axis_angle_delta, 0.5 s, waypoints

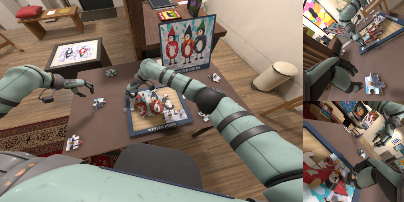R 441 176 30, -3 3 -100, -36 93 4, 4, tips 13 32 105, 20 49 105, 5 49 105. L 368 388 113, 0 0 -100, -76 64 0, 26, tips 13 -20 105, 20 -58 106, 5 -59 106. Camera 143 -4 529, 48 12 -87, 18 -98 -4

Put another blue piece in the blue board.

right position: 0.0 0.0 -0.1; rotation: 0.12 0.03 -0.99 0.5; gripper: 0.7; thumb: 0.0 -0.1 0.0; index: 0.0 0.2 0.0; middle: 0.0 0.1 0.0
left position: 0.0 0.0 0.0; gripper: 2.7; thumb: 0.0 0.0 0.0; index: 0.0 0.0 0.0; middle: 0.0 0.0 0.0
